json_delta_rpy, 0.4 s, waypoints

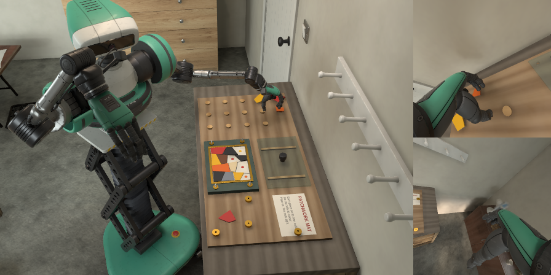R 507 -305 640, 0 0 -100, 100 0 0, 96, tips 15 -12 123, 21 106 124, 4 106 125, -13 107 122, -28 104 102. L 307 640 93, 0 1 -100, -52 -86 0, 56, tips 15 -11 125, 24 -83 125, 6 -82 125, -10 -40 66, -21 -39 59. Base. Camera 1184 -723 1319, -52 54 -66, 74 67 -4

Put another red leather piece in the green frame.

{"right": {"position": {"x": 0.3, "y": -0.1, "z": -0.2}}, "left": {"position": {"x": -54.2, "y": 112.1, "z": -2.0}, "rotation": {"roll": 0.3, "pitch": 0.1, "yaw": 30.9}, "grip": 0.59, "thumb": {"thumb_x": 0.1, "thumb_y": 0.3, "thumb_z": 0.0}, "index": {"index_x": 0.0, "index_y": -0.2, "index_z": 0.0}, "middle": {"middle_x": 0.0, "middle_y": -0.2, "middle_z": 0.0}, "ring": {"ring_x": -0.1, "ring_y": -0.1, "ring_z": -0.5}, "little": {"little_x": 0.2, "little_y": 0.1, "little_z": -0.1}}, "base": {"forward": 0.1, "left": 0.1, "turn_left": 0.0}}
